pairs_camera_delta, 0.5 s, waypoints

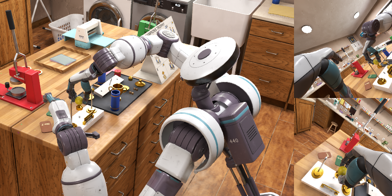R -309 5 1819, -8 86 51, -89 -29 34, 30, tips 21 34 153, 33 84 154, 8 83 154. L -354 73 1518, -43 21 88, 27 96 -10, 119, tips 21 14 152, 30 -130 154, 6 -130 154. Base. Camera 1081, 8 -86 -51

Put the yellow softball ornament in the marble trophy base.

R: position x=-2 y=+27 z=+16 rotation rx=-0.3 ry=-0.1 rz=+0.0 grip=-14 thumb thumb_x=+1 thumb_y=+16 thumb_z=-4 index index_x=-1 index_y=-8 index_z=-2 middle middle_x=+0 middle_y=-7 middle_z=-2 | L: position x=+1 y=+0 z=+0 rotation rx=-0.4 ry=-0.2 rz=-0.6 index index_x=+0 index_y=+0 index_z=+0 middle middle_x=+0 middle_y=+0 middle_z=+0 | base forward=+0 left=+0 turn_left=+0.0
